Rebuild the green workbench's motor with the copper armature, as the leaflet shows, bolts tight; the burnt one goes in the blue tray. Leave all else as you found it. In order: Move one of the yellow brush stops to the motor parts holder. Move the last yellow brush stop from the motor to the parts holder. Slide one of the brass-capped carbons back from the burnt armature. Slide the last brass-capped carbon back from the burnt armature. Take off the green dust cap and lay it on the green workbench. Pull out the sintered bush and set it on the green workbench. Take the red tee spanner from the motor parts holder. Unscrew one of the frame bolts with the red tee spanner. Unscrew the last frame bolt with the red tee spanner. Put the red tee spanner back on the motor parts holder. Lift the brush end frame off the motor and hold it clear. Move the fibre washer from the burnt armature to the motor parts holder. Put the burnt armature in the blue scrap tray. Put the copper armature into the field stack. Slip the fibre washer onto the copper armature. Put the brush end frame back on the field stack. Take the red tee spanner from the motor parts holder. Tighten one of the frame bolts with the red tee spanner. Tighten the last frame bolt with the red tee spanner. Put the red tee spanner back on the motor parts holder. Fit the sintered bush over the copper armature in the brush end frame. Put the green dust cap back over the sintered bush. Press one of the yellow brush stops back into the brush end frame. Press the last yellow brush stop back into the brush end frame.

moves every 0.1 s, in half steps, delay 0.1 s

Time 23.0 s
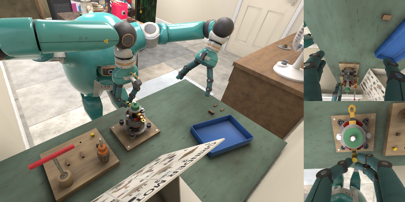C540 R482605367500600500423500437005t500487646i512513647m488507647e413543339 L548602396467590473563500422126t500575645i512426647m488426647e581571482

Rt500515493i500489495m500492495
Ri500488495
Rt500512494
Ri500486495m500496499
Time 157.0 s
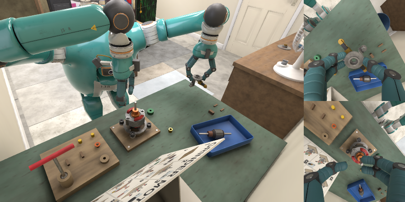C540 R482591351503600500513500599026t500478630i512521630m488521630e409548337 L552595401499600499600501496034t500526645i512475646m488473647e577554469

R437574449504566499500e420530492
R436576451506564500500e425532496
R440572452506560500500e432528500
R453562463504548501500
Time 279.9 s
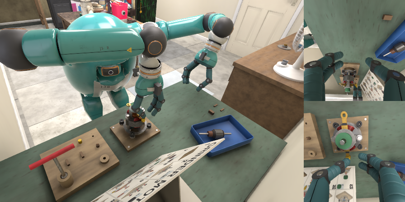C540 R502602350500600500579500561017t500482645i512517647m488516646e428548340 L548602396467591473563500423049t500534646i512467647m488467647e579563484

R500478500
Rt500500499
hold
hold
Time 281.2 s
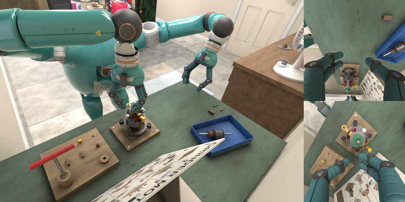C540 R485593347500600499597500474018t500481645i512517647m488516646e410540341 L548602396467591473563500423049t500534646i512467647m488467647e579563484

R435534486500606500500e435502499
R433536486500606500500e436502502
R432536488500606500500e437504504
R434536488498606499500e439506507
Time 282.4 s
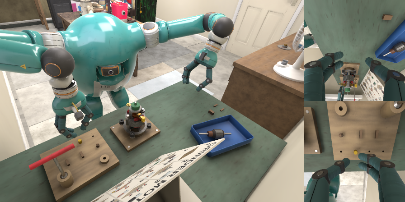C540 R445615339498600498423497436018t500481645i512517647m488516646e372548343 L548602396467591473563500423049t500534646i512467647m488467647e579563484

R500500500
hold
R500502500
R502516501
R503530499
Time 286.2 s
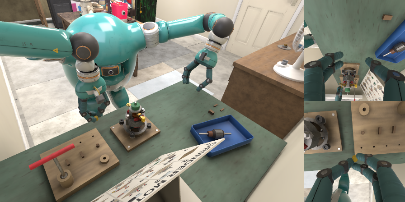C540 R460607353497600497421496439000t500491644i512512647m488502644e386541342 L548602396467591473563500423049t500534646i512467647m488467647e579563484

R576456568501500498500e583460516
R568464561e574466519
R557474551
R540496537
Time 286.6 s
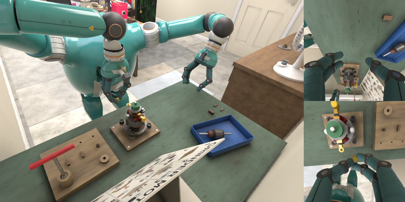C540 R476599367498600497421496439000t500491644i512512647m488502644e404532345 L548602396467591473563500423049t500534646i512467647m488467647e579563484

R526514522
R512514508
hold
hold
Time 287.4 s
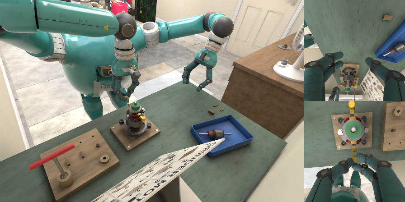C540 R482601369499600494421496439000t500491644i512512647m488502644e412531347 L548602396467591473563500423049t500534646i512467647m488467647e579563484

R506512494
R501512498
R498510499
hold
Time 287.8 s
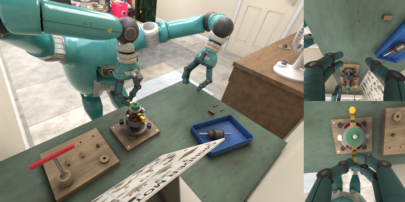C540 R483604368499600491421494439000t500491644i512512647m488502644e415531347 L548602396467591473563500423049t500534646i512467647m488467647e579563484

hold
R500500500
hold
Rt500505498i500490496
Rt500502500i500497499m500499500
Rt500499500i500501500m500501500
Rt500498500i500502500m500503500
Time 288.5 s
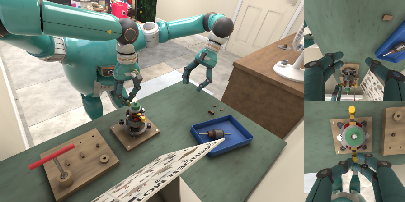C540 R483604368499600491421494439000t500490645i512512647m488501644e415532347 L548602396467591473563500423049t500534646i512467647m488467647e579563484

Rt500497499i500503500m500504500
Rt500496499i500504499m500505500
Rt500494500i500504499m500510501
Ri500502500m500511502
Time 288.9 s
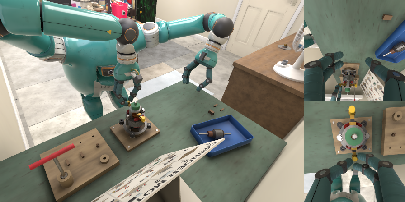C540 R483604368499600491421494439005t500487644i512515647m488505644e415532347 L548602396467591473563500423049t500534646i512467647m488467647e579563484

Rt500497501i500501500
Rm500506502
Rt500499501
hold
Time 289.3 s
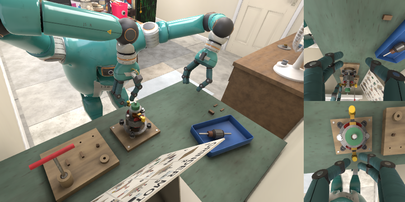C540 R483604368499600491421494439016t500483645i512517647m488515646e415532347 L548602396467591473563500423049t500534646i512467647m488467647e579563484

R500498500
R500486500
R500474500
R496476494504500499500
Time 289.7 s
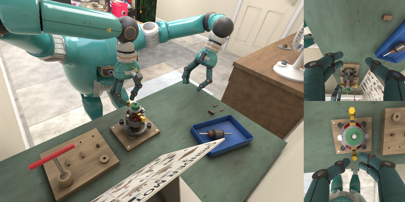C540 R483602368499600491421494439018t500482646i512517647m488516646e414531347 L548602396467591473563500423049t500534646i512467647m488467647e579563484

R492484487507500498500
R487494481511500499500
R486500480513500500500
R490504486
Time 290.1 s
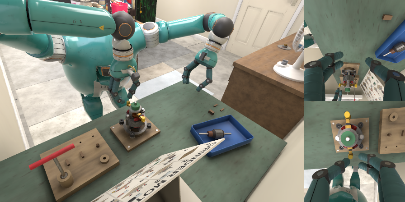C540 R481599365500600498421498439018t500482646i512517647m488516646e410532345 L548602396467591473563500423049t500534646i512467647m488467647e579563484

hold
R500500500500500500500
hold
hold
R500504500
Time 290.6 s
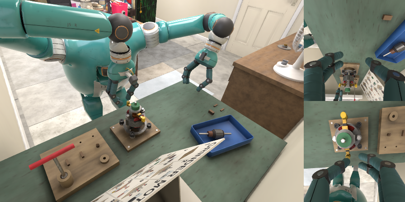C540 R480599364500600500421500439018t500482646i512517647m488516646e408534344 L548602396467591473563500423049t500534646i512467647m488467647e579563484

R502510501
R502512501
R501510498
R500508500
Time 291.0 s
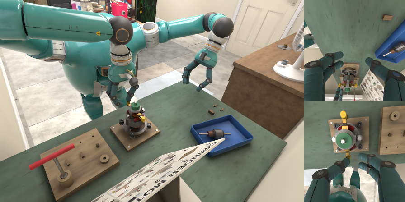C540 R480601364500600500421500439018t500482646i512517647m488516646e408534344 L548602396467591473563500423049t500534646i512467647m488467647e579563484

R500510500e499496502
R498512499
R498514499
R499516497
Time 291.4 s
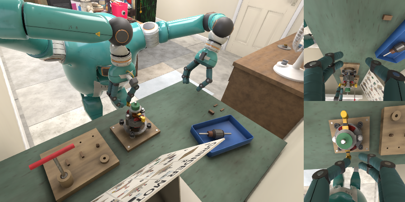C540 R481602364501600500421501439017t500483645i512517647m488516646e408534344 L548602396467591473563500423049t500534646i512467647m488467647e579563484

R497518497t500498501
hold
hold
R497508497t500498502
R497500497
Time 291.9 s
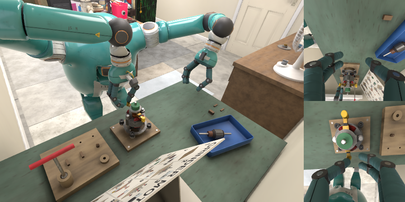C540 R481602364502600500421501439017t500483644i512517647m488516646e408534344 L547602396467591473563500423049t500534646i512467647m488467647e579563484

R496488499499500502500t500498502
R498478499
R500480500t500501500
Rt500501499
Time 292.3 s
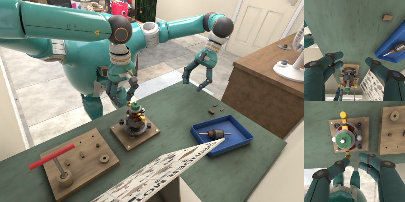C540 R480600364501600500421501439019t500481647i512517647m488516646e408533344 L548602396467591473563500423049t500534646i512467647m488467647e579563484

hold
hold
R500480500t500493500i500507500m500508500
R497458501t500484500i500516500m500517500
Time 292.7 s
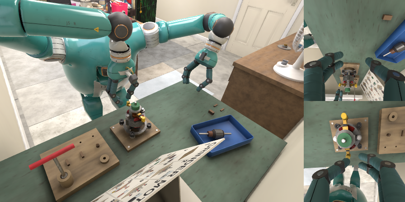C540 R480598364500600500421500439018t500481646i512517647m488517647e408533345 L548602396467591473563500423049t500534646i512467647m488467647e579563484

R483442501
R466436501e468496502
R447442501m500504500e452502499
R432456500e442508497
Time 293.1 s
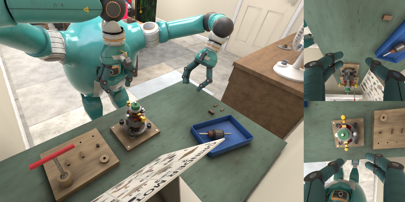C540 R477587364501600500421500439048t500467646i512532647m488532647e403531346 L548602396467591473563500423049t500534646i512467647m488467647e579563484

R441466501e451514496
R460478501e469510498
R480490502
hold
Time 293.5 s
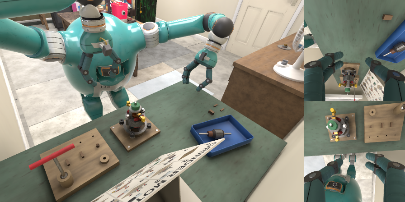C540 R464579364501600500421501439050t500466646i512533647m488533647e392533345 L548602396467591473563500423049t500534646i512467647m488467647e579563484

R500500500
hold
hold
hold
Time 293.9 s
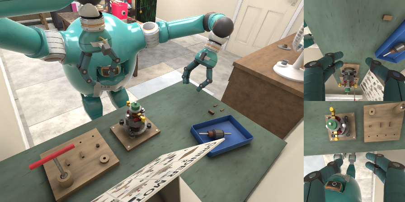C540 R464578364500600500421500439050t500466646i512533647m488533647e392533345 L548602396467591473563500423049t500534646i512467647m488467647e579563484

hold
hold
hold
hold
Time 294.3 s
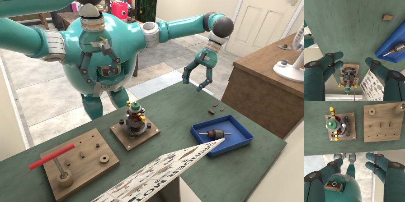C540 R464578364500600500421500439050t500466646i512533647m488533647e392533345 L548602396467591473563500423049t500534646i512467647m488467647e579563484

done
